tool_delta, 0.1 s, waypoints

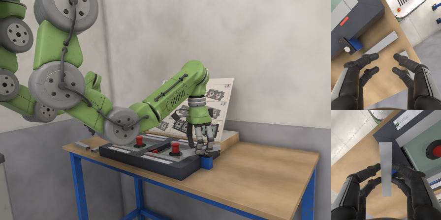R 103 262 754, 3 100 1, -28 0 96, 19, tips 19 -16 146, 18 18 146, -18 18 146, -18 -16 146. L -354 264 1115, 1 100 0, -98 1 -21, 32, tips 19 24 147, 18 -24 146, -18 -24 147, -18 24 147. Base. Camera 351, -1 16 99, 100 7 0

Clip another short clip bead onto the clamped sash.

R500532501499498472486t500511496i500481493m500481492r500519492 L480535502499500472499t500499500i500500500m500500500r500501500 B499501500
